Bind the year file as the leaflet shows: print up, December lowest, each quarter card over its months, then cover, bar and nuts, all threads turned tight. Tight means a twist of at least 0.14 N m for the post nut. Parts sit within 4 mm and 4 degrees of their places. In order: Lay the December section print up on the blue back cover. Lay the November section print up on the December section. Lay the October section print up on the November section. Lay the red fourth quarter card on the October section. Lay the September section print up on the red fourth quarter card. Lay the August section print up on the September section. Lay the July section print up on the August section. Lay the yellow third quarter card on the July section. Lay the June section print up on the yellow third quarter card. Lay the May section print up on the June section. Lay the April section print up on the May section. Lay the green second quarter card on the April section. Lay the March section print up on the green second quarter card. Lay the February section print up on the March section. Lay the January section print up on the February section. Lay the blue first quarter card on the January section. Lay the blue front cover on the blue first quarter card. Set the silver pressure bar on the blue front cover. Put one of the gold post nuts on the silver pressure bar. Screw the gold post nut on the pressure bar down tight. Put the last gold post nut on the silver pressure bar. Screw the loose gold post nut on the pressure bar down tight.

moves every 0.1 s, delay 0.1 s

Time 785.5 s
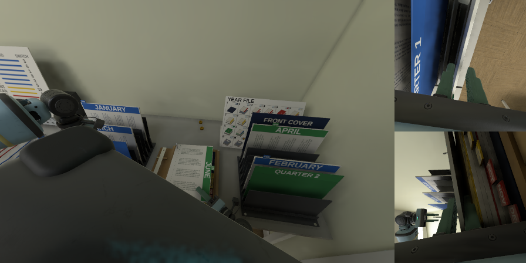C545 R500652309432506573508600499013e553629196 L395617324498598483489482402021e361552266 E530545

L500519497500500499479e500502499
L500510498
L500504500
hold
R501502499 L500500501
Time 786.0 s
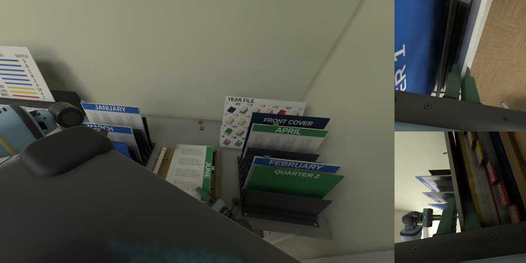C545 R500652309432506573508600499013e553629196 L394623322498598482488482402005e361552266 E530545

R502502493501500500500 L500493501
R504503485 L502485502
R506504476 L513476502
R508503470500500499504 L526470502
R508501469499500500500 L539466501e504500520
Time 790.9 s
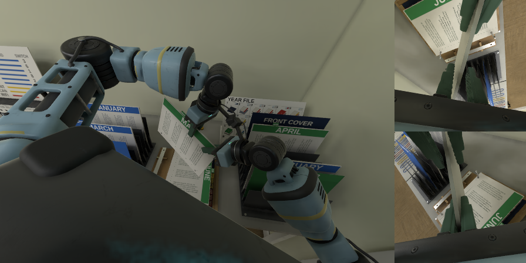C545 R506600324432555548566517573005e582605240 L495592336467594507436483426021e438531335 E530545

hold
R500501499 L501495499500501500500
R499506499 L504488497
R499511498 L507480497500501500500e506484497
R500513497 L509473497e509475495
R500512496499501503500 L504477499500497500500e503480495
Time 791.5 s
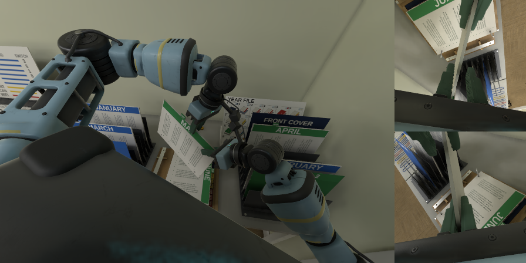C545 R505604323432554549566517573005e581607238 L497583335467594508434483426021e440524333 E530545

R499511496498502506500 L493490502501493500500
R497510496496504511500 L483502506503490499500
R496513494492507516500 L478512508503488499500
R497511492490509519500 L476516507503487498500
R498511492490509520500 L476516507504487498500
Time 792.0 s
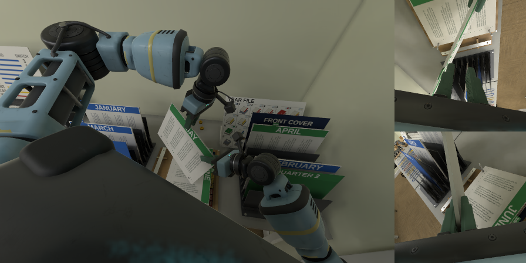C545 R504611320426544550566540563005e578615228 L489585338468595505449488415021e431525333 E530545

R497512492490509521500 L476516507504487499500
R497512492489509521500 L476516508504487499500
R497512492489509522500 L477517508503488499500e478507496
R498512493490509521500 L478518506503488499500e480507496
R498512492490509521500 L482522504503489499500e484510497
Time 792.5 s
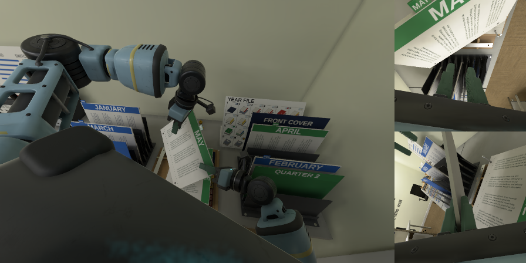C545 R503617316421525556552575540005e569624214 L476594341469595504471495404021e419530331 E530545

R499512492489509521500 L487526503503490499500e489512498
R499512493489509521500 L493529500502492499500e495512500
R499513493489508521500 L498531498501495499500e500515502
R499515493490509521500 L501532497501496499500e502518503
R498516493490509520500 L503531496501496499500
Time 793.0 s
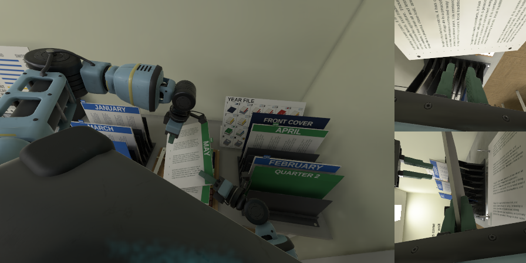C545 R503625312426507567522596514005e558628200 L472610341469595503484499401021e416538331 E530545

R496523492491507517500 L503528496501497500500
R495531493494506514500e484502486 L503522497501498500500
R496530495496504510500e490501492 L502514498
R497522496497502505500e499500497 L500506499500499499500
R498511498499501502500e503500500 L500500500
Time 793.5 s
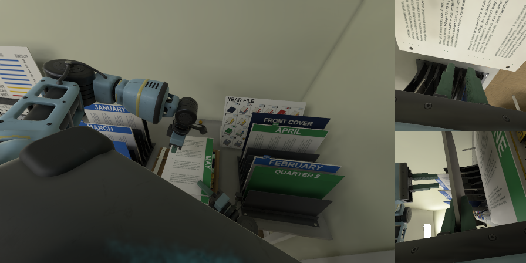C545 R501639309432500573501600501005e552629193 L473620340469595504488500401021e419542332 E530545

R499505499e501500500
Re499500501
hold
R500499499501500501500
hold
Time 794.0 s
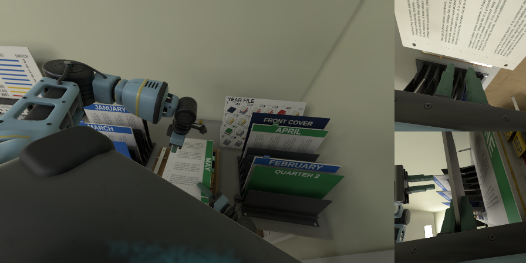C545 R501640309432500574500600500005e552629193 L473620340470595503488500401021e419542332 E530545

hold
R500499500
R501501500
R501503500
R501505499
R500506499
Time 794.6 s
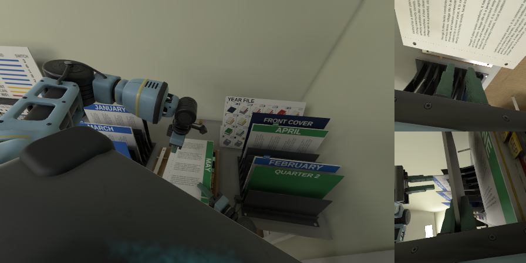C545 R501642309432500574500600500005e552629193 L473620340470595503488500401021e419542332 E530545

R500507500e501500502
R500508500501500500500e503500503 L503499501500500499500
R500510500501500498500e500500502 L507497502499500496500
R500512500501500497500 L515494504498499492500
R500512500501500496500 L522491506497499488500
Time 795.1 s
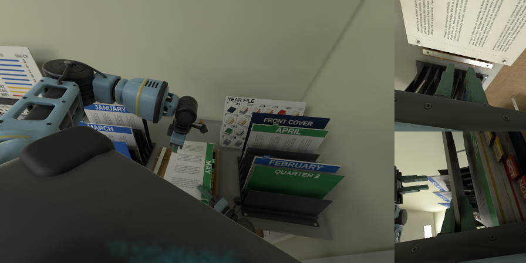C545 R501647309432501574502600500005e552629194 L475620341474596502488499401021e418542332 E530545

R500511500500500496500 L528490506497499485500
R500508500500500497500 L530489507496498483500
R500504500501500498500 L531488507496498483500
R500501500 L531487507496498482500
L532487507496499482500e499500500
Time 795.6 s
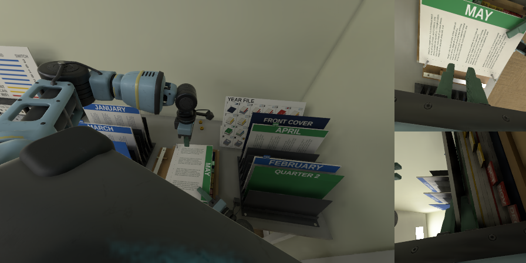C545 R501651309432506573508600499005e552629195 L491614345503600496491496400021e417543332 E530545

L531487508496499483500
L531486508496499483500
L531485508496498482500
L531485508496498482500
L531485507496498482500
